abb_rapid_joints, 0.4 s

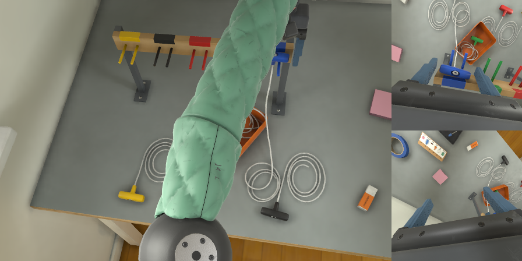R joints 150 62 -124 115 -58 98 -133, 595 -371 376, 0 0 -100, 0 100 0, 110. L joints 110 -4 -98 61 115 -103 15, 807 -241 261, -13 16 -98, 76 64 0, 82. Torso joints 564. Camera 483 170 958, 39 -23 -89, -65 -75 -9
T_ROB_R: MoveAbsJ [150.5,61.8,-124.3,115.3,-58.5,98.3,-132.6], vmax, fine, tool0;
T_ROB_R: g_MoveTo 110.0;
T_ROB_L: MoveAbsJ [110.1,-4.2,-97.8,61.1,114.7,-103.1,14.8], vmax, fine, tool0;
T_ROB_L: g_MoveTo 81.7;
Set_torso [563.7];

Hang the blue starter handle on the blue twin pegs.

T_ROB_R: MoveAbsJ [150.5,61.8,-124.2,115.3,-58.4,98.3,-132.5], vmax, fine, tool0;
T_ROB_L: MoveAbsJ [111.5,-2.3,-96.3,63.8,114.7,-103.1,16.1], vmax, fine, tool0;
